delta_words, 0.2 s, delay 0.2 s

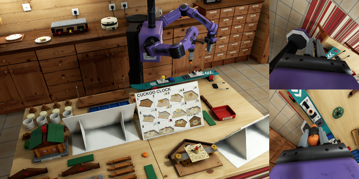R 400 851 1649, 3 100 -1, -21 0 -98, 33. L 617 909 1888, 0 100 0, 57 0 -82, 12. Base. Camera 1078, -4 57 82, 100 6 0

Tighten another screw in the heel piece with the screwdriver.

R right 1 down 3 away 1 tipnear 1 cw 6 close 32 L right 1 close 12 B500500500
